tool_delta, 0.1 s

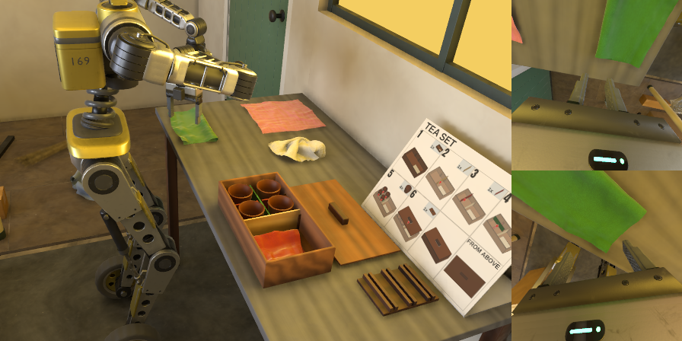R -190 720 1447, 0 100 0, 92 0 -38, 90. L -179 700 1689, -1 100 0, -94 -1 -34, 32. Base. Camera 803, 4 53 84, 100 -7 0

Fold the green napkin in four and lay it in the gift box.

R518498503500500518500 L503463504500500500500 B500500500
